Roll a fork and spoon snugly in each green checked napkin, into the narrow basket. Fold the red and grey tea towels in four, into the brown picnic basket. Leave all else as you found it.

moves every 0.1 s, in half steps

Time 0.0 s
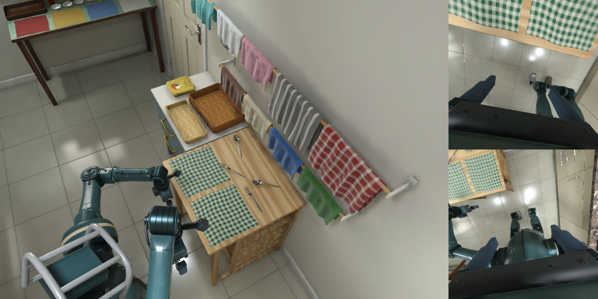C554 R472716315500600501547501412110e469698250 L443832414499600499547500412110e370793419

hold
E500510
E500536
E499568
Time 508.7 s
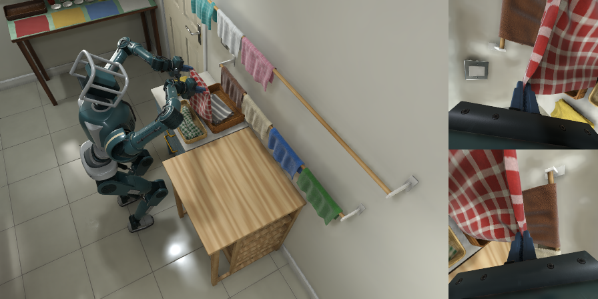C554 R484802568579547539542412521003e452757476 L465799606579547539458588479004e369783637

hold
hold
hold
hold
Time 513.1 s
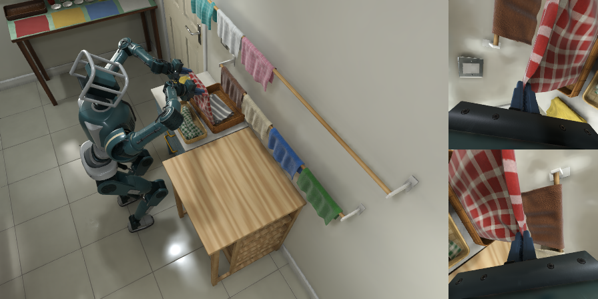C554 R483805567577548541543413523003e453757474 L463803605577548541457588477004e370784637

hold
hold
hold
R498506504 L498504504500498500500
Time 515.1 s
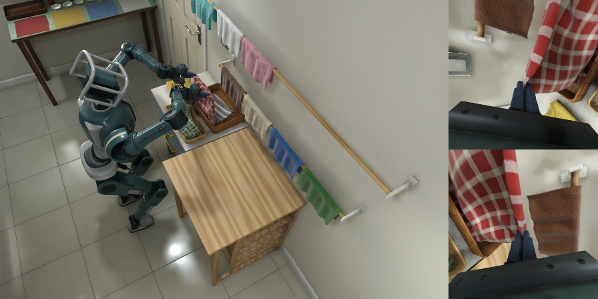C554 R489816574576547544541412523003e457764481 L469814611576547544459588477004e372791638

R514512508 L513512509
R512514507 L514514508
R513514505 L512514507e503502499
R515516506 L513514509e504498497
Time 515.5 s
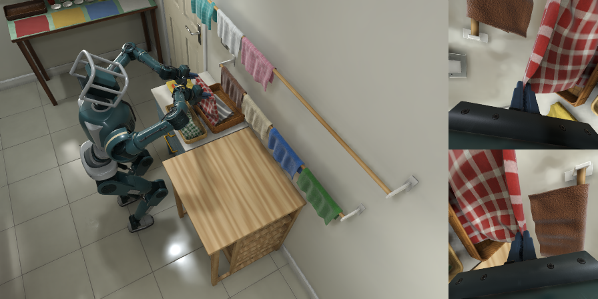C554 R492819575576547544541412523003e458766482 L471817613576547544459588477004e373792637

R514516508 L513514509e503504499
R514514508 L513516509
R514516508 L513516509
R516518509499500497500 L516516509
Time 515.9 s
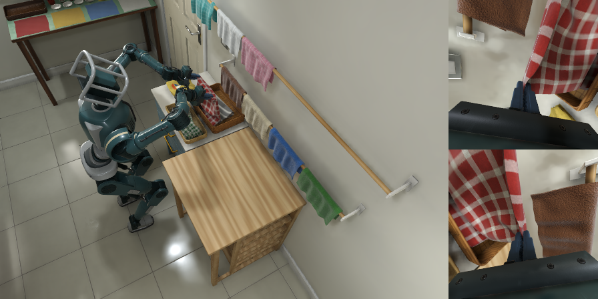C554 R495823577576547544541412523003e459769484 L475821615576547544459588477004e374794637

R519520511 L519520511501498498500
R521522512501498498500 L520522513
R523524513 L520524513
R521524512 L518524512501498498500
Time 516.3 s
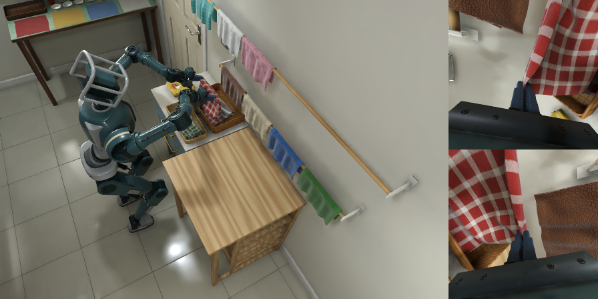C554 R500828580576546545540411523003e460773486 L479826617576546545460589477004e376796636

R519522511 L517522511
R514516508501498498500e501508510 L512514507
R511510504 L509508505
L504504502
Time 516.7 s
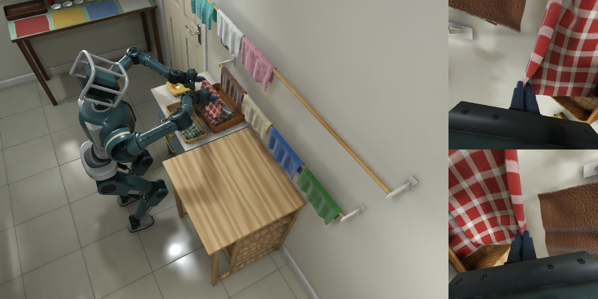C554 R502831582576546546539411523003e461775488 L481828618576546546461589477004e378798636

L501502503
hold
R500500500
hold
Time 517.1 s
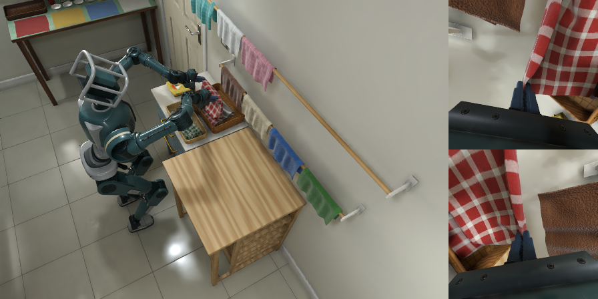C554 R503831582576546546539411523003e461775488 L482829619576546546460589477004e378799636

hold
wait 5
R506500501499500497500 L505500503502498496500
R511502506500500496500 L512500507
R519504511503500495500 L518504512502500496500
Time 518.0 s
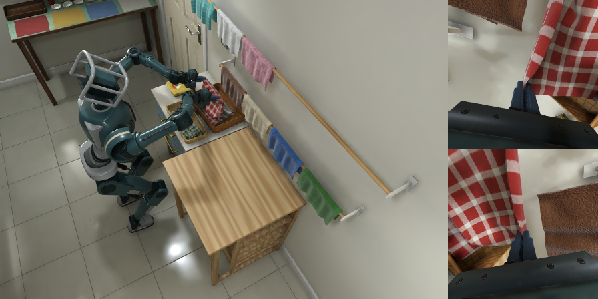C554 R504831583577544546538410523003e461776489 L483829620577544547462590477004e378799635

R525506513 L525506516503500495500
R530506516503500495500 L531508519503500495500
R532508517 L532508520503500495500
R530508516503500495500 L529508518
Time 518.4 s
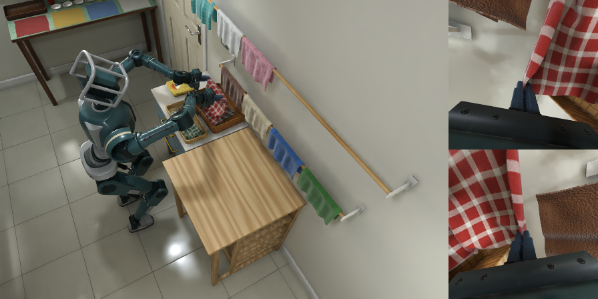C554 R510832586578541547535409521003e462780492 L490830623578541547465591479004e381801634

R526508514 L526508514502500496500
R523510513502500496500 L523508513502500496500e511502492
R519510511 L520510513502500496500
R518512510501500498500 L518512512
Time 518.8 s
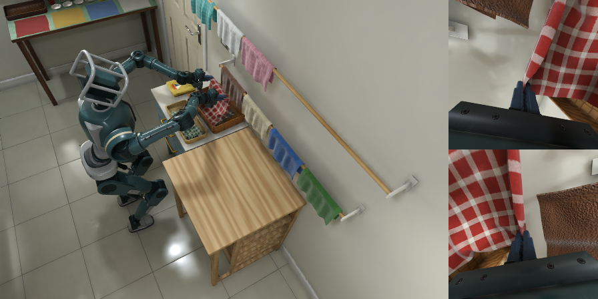C554 R515835589579539548533408520003e462784495 L494832626579539548467592480004e383802632

R518514510 L517516511501500498500
R518516510502500496500e505530507 L515516510
R516516509e507534504 L513516509501500498500
R514516508 L513516509
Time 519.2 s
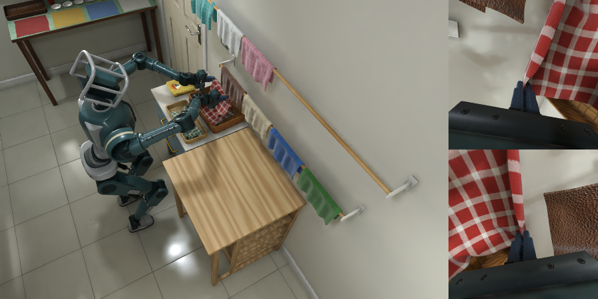C554 R518838591579537548532407519003e463789496 L498836628580538547468593481004e385805631

R514516508501500498500 L514516508501498498500
R512516507 L511516508502498496500
R512516507501500498500 L511518508
R511518506 L510520508
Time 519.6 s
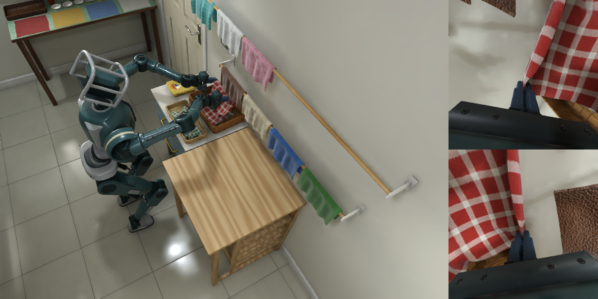C554 R521841593579536549531407519003e463793498 L500839630580536548469593481004e387807630

R511520506501502498500 L510520508501500498500
R511520506 L511520506
R509520505501500498500 L510520508501500498500
R507516504 L506516506
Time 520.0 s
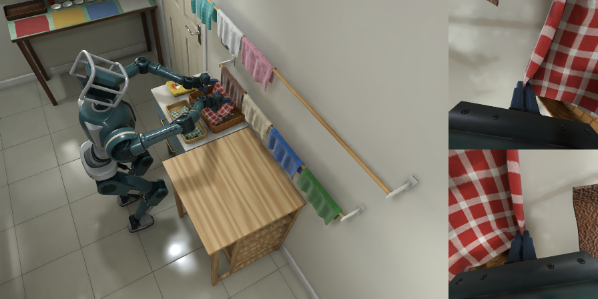C554 R523846594580535549530406518003e463797500 L502844631580535548470594482004e388810628

R505512503501500498500 L505510503501500498500
R502506501
L500502500
hold
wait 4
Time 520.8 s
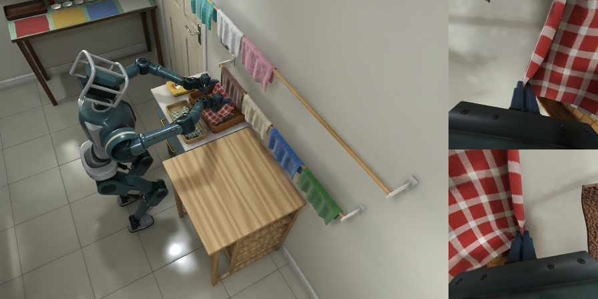C554 R523847594580535549530406518003e463799501 L503845631581534548471594482004e388811628

R499506497495500504500 L497506501496498507500
R497512496492498510500 L494514499491496516500
R494518494492496511500 L491520495489496519500
R492522493493498512500 L488524493488496518500e507486495
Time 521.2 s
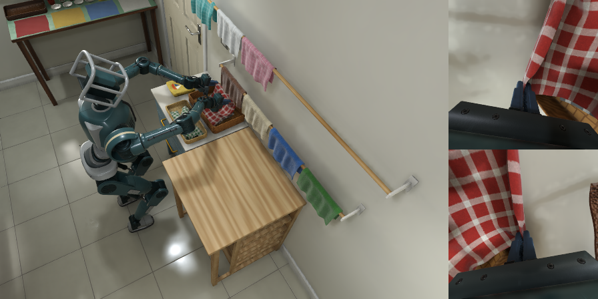C554 R523849594577541548535409522003e463798501 L502847631576544548463590477004e389810627

R489524494492498514500 L486526492488496518500
R488524493490498515500 L484526491488498518500
R489520492489496517500 L483526489487498520500
R487518491487498520500 L482522488486496522500
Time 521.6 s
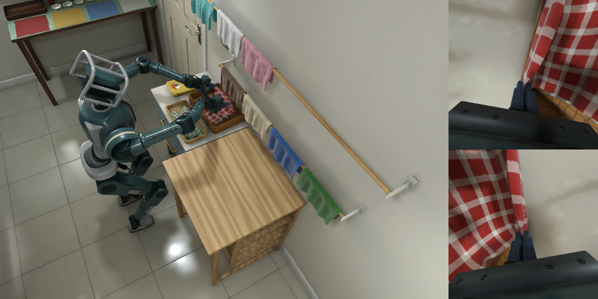C554 R520854592571552547544415529003e463797500 L498853629568558544451581468004e390808627

R486516488484498521500e501496498 L480520487485496524500
R482516488483498523500e502502496 L478520486485498524500
R483516486485498524500e502500496 L478518486483498523500
R483514486485498524500 L476518485483498523500
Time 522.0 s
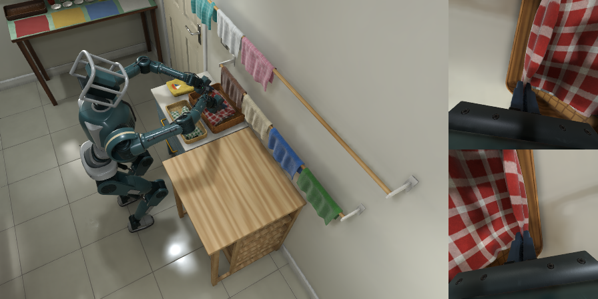C554 R517858590561568541556427538003e463796500 L494857625556573538440568459004e391807625

R483514486485498524500 L476518485485498524500
R480516487483498523500 L476520485485498524500
R480514487484498521500 L480516487486498522500
R480514487485498519500 L478516486487498520500
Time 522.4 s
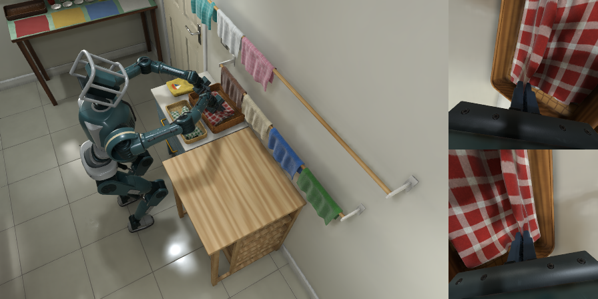C554 R513860587548581533566442547003e463797500 L489861622543585530430552451003e393807624

R480514487487498520500 L478516486487498520500
R480514487487500520500 L480518487484498521500
R482514488485500519500 L480518487484498521500
R482514488485498519500 L478518486486498522500
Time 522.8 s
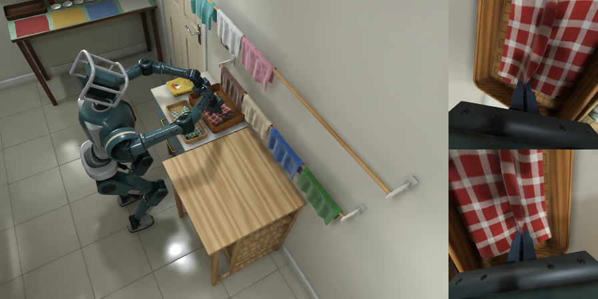C554 R508863584535590525573457553003e462799502 L485864619529593520424536445003e395808622

R480514487485498519500 L477520487487498520500
R483514486488500518500 L480520487488500518500
R489510492492502511500 L486512492492500511500
hold
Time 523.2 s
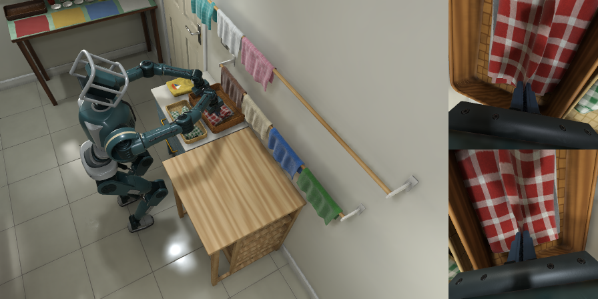C554 R505866582524595518577470556003e461802505 L481867617518598513421522443003e397810619

R498500499500500500500
hold
hold
hold
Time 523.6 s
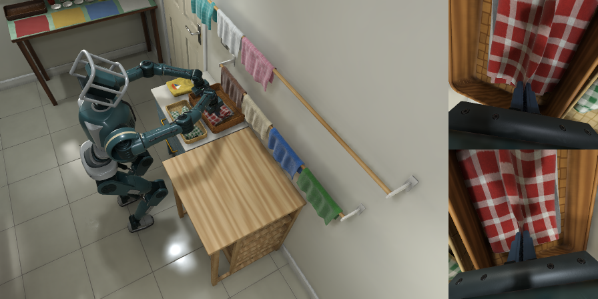C554 R505866582524596517577471556003e461802505 L481867617517598512421521442003e397810619

R497502496499500502500 L496502498498500504500
R494504494495502504500 L494504494496500507500
R493504492494502506500 L492504493496502507500
R490504492495502504500 L492504493496502507500
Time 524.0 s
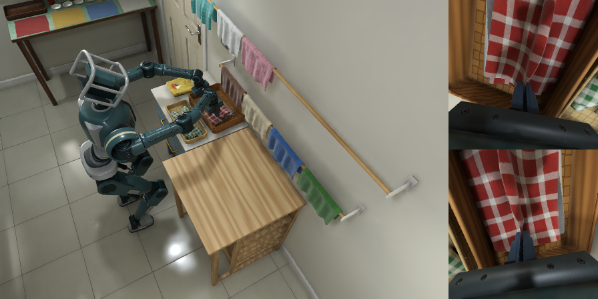C554 R504867581521597515578474556003e461802506 L480868616513599510420517443003e398810619

R490504492497502505500 L492504493494502506500
R493504492497502505500 L492504493494502506500
hold
hold
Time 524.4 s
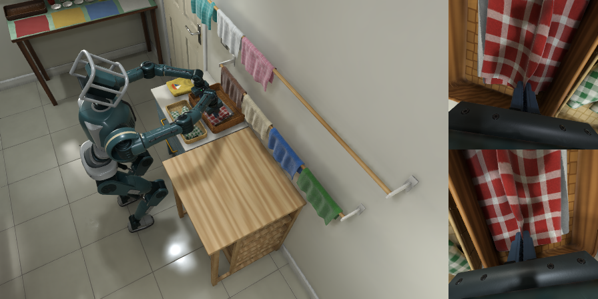C554 R502867580518597513580477556003e461803505 L478869614510599507419512443003e398810618

L500500500
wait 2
R498500499497500501510 L498500499499500502510
R496502498 L496502498
R496502495499500502500 L495502497499500502500
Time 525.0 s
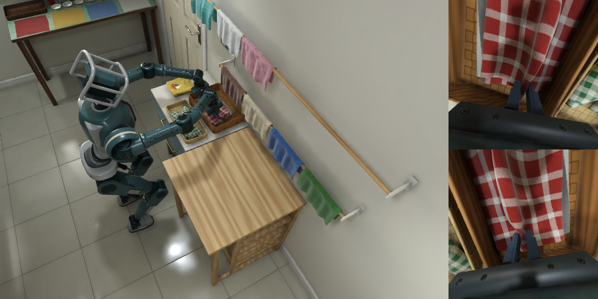C554 R502867579518598512580478556013e461803506 L478869614510599506419511443013e398811618

R494502494499500502507 L496500495499500502506
R494500494499500502500 L496500495499500502500
R493500496498500504506e498492499 L496500495499500502505
R494500494 L493500496499500502500e501496503
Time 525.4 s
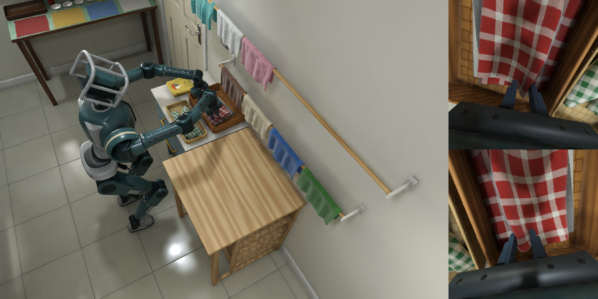C554 R501868578516598511580480556026e461802505 L477869613508600506418510443024e398811618

R493498496499500502507 L493500496499500502506e501494503
R494498494499500502500 L493500496499500502500e498492504
R491500495499500502506 L493502496498500504505e500498500
R493500496499500502500 L495498497
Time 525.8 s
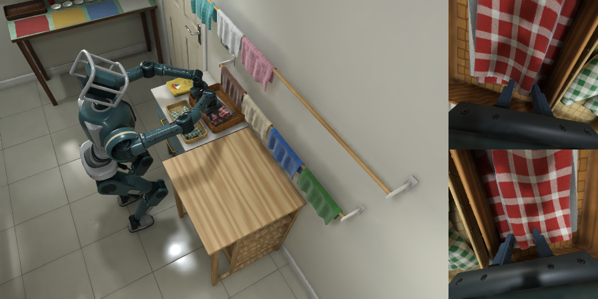C554 R499868577515598511580481556039e462801504 L476869613507600505418508443035e397810619

R493498496499500502500 L496498495497500501500
R493496496 L496496498
R496490498 L496492498
R497482496 L496484498
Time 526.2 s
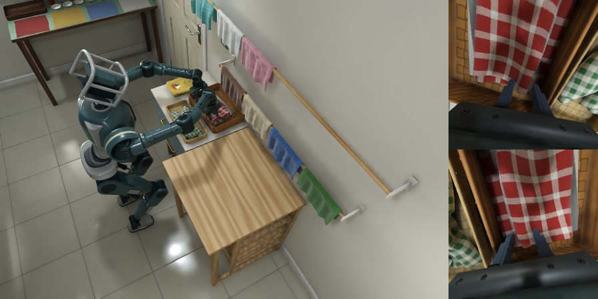C554 R498866576514598510581482557039e462799503 L475868612506600504418507443035e397809619

R496476498 L496478498
R495470497 L498470499501500498500
R495466497 L498466499
R496462495 L498460499504500497500
